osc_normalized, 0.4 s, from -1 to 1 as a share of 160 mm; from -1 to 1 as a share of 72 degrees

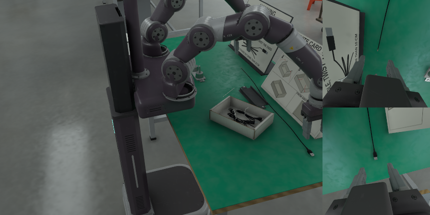R 468 -462 103, 7 -4 -100, 99 -8 7, 55. L 539 234 108, 8 1 -100, -100 6 -8, 56. Base. Camera -221 -1176 838, 17 81 -56, 97 -25 -7

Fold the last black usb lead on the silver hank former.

[0.006, 0.011, -0.191, 0.017, 0.021, -0.010, 0.31, -0.002, -0.005, -0.190, -0.005, 0.027, 0.000, 0.43, 0.000, 0.000, 0.000]
